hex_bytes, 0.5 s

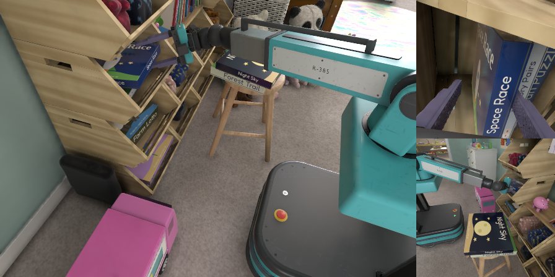R -191 535 887, -95 27 -15, 28 96 -5, 80. Camera 1157, 5 73 68, 100 -7 0

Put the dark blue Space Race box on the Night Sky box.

7F47B27D38AF8047C3B00
